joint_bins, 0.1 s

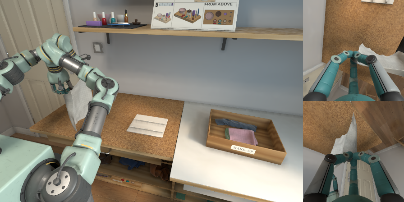R joints 109 -4 -63 81 -139 128 117, 474 139 295, 32 24 -92, -26 95 16, 0, tips 0 -10 145, 5 3 143, -6 5 144. L joints 119 18 -98 47 -101 102 -139, 680 143 302, 35 -22 -91, -72 -68 -11, 0, tips 0 4 147, 5 -5 149, -8 -4 149. Torso joints 221. Base. Camera -168 -502 666, 85 23 -47, 26 -97 1

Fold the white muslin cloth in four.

127 127 129 126 127 129 137 0 128 128 128 128 128 128 128 128 128 127 127 128 125 129 130 125 13 128 128 128 128 128 128 128 128 128 128 128 128 128
